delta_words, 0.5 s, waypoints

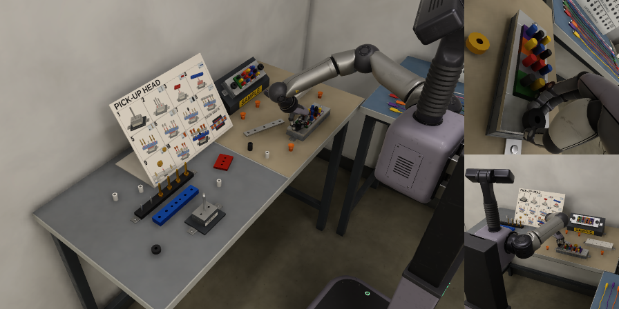R 241 939 1253, 1 100 0, 92 -1 39, 16, tips 7 23 104, 21 50 105, 5 54 106, -9 37 47. Base. Camera 1833, 0 65 76, 100 0 0

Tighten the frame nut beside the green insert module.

R right 1 near 1 cw 15 close 16t517526490i496489495m499484493r500500500 B500500500
